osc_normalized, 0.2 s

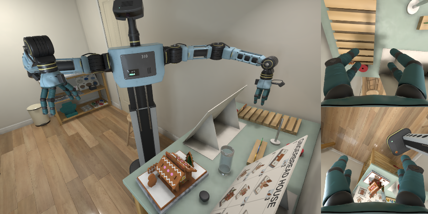R 383 -359 363, 0 0 -100, -86 50 0, 112, tips 19 -66 131, 19 66 131, -19 66 131, -19 -66 131. L 357 679 169, 0 -1 -100, 54 -84 1, 66, tips 19 41 131, 19 -41 131, -19 -41 131, -19 41 131. Base. Camera 1040 -96 606, -87 19 -45, 25 96 -8

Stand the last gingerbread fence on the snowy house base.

[0.000, 0.000, 0.000, 0.000, 0.000, 0.000, -1.00, 0.000, 0.000, 0.000, 0.000, 0.000, 0.000, 0.000, 0.000, 0.000, 0.000, 0.000, 0.000, -0.322, 0.141, -0.081, -0.003, 0.005, -0.008, -0.19, 0.000, 0.000, 0.000, 0.000, 0.000, 0.000, 0.000, 0.000, 0.000, 0.000, 0.000, 0.000, 0.000, 0.000, 0.000]
